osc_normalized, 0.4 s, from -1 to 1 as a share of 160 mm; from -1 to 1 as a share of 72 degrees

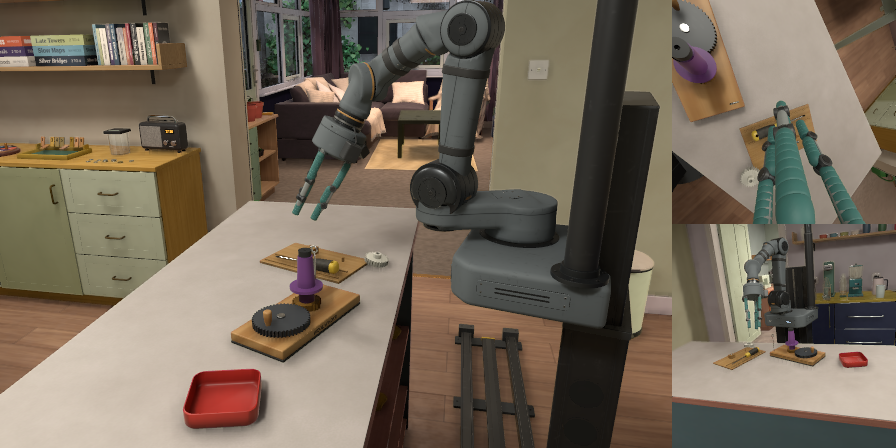R 493 107 171, 41 22 -88, 82 34 46, 39. Base. Camera -56 1077 520, 42 -85 -33, -90 -43 -2

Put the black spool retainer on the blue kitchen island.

[-0.247, 0.446, 0.081, -0.057, 0.127, -0.051, 0.39, 0.000, 0.000, 0.000]
